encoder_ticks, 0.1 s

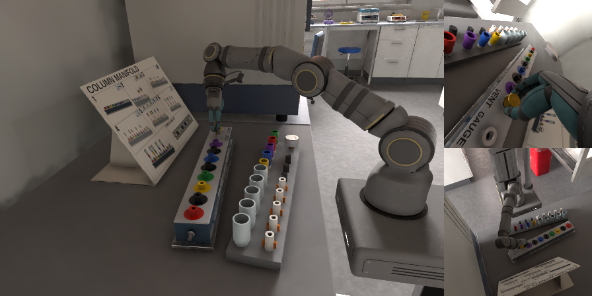R joints 24 54 -4 37 36 106 -114, 533 -128 94, 0 0 -100, -4 100 0, 22, tips 13 19 104, 20 55 106, 6 54 105. Torso joints 458. Base. Camera 333 674 431, 20 -87 -44, -98 -21 -4
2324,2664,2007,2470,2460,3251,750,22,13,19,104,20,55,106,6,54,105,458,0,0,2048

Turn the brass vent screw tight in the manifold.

2304,2507,1950,2737,2526,3044,864,6,15,40,99,18,43,102,5,45,102,458,0,0,2048
